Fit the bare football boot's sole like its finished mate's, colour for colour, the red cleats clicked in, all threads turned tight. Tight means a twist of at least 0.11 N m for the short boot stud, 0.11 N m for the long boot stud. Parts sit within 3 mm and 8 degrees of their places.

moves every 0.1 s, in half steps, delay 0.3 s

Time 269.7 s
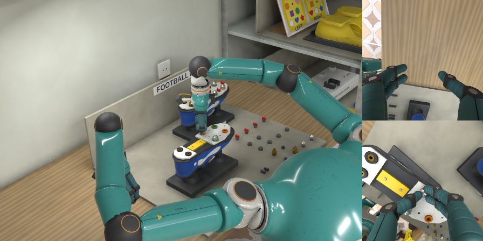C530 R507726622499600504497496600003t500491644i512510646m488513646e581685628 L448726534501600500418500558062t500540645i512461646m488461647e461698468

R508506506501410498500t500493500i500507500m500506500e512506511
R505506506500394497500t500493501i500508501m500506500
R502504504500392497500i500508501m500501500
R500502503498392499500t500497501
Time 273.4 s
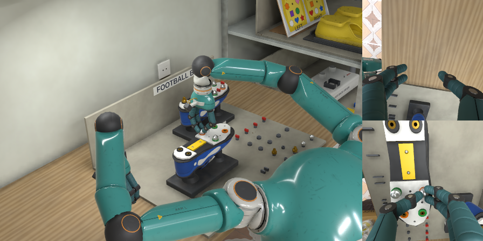C530 R508727623496600503425495566002t500492642i512511646m488511646e583687631 L448726534500600500418500558062t500540645i512461646m488461647e461698468

R502506504501476498500t500496500i500504500m500504500
R501506506501446498500t500496500i500504500m500505500
R498506506498420499500t500496500i500504500e500506503
R499504504498432499500i500503500
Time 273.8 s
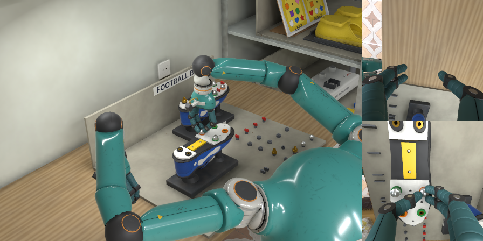C530 R509727623496600503419495558006t500490642i512513646m488513646e583688631 L448726534500600500418500558062t500540645i512461646m488461647e461698468

R500502500500460500500i500502500
Ri500501500
R498500499500496500500i500499500
R500500500i500499500
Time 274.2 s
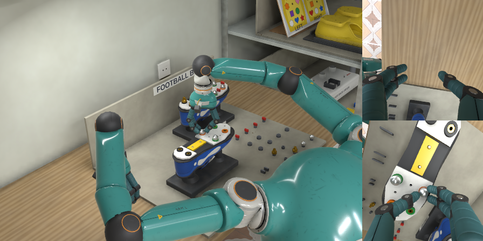C530 R509728624496600501402496517014t500486643i512517646m488517646e583689632 L448726534500600500418500558062t500540645i512461646m488461647e461698468

Rt500500501
hold
Rt500501500
Rt500498500i500502500m500502500
R500500500500496500500t500495501i500503500
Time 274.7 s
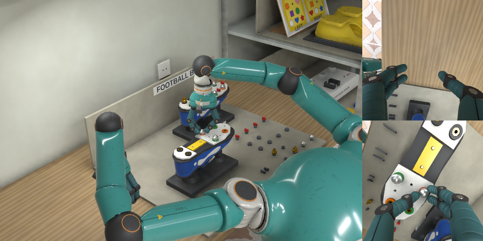C530 R509727623496600501401496515014t500486643i512517646m488517646e583689632 L448726534500600500418500558062t500540645i512461646m488461647e461698468

R500500500500494500500t500494502m500502501
R500500500500494500500m500502501
R500500500500494500500
R500500500500496500500
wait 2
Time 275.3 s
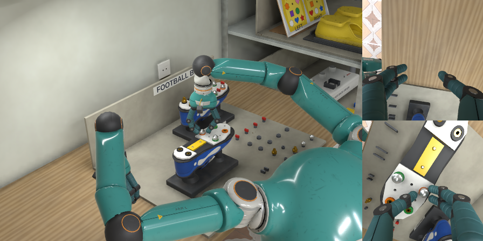C530 R509727623496600500401496511022t500480645i512520646m488519647e583689632 L448726534500600500418500558062t500540645i512461646m488461647e461698468

Rt500504501i500496501m500495500
hold
R500500500500502500500t500505500i500495500m500494500
Rt500506500i500494500m500494500
Rt500506500i500494500m500494500
